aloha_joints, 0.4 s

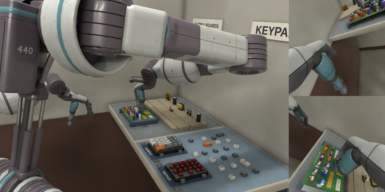R joints 93 34 -104 112 46 -45 46, 591 66 56, 0 1 -100, 65 76 1, 5, tips 22 41 153, 24 76 155, 9 55 78. L joints -14 37 6 135 20 -65 22, 425 338 -13, 5 2 -100, -100 2 -5, 119, tips 21 14 152, 30 -130 154, 6 -130 154. Torso joints 533. Base. Camera -410 -621 528, 79 52 -32, 56 -83 2
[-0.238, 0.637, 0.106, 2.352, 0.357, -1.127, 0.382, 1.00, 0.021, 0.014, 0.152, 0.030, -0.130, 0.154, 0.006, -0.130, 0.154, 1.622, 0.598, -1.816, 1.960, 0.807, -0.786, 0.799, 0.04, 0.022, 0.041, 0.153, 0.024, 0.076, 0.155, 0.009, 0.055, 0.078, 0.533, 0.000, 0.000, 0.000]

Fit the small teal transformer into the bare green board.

[-0.238, 0.637, 0.106, 2.352, 0.357, -1.127, 0.382, 1.00, 0.021, 0.013, 0.152, 0.030, -0.130, 0.154, 0.006, -0.130, 0.154, 1.617, 0.597, -1.817, 1.956, 0.801, -0.783, 0.798, 0.00, 0.022, 0.048, 0.151, 0.025, 0.068, 0.152, 0.009, 0.055, 0.078, 0.533, 0.000, 0.000, 0.000]
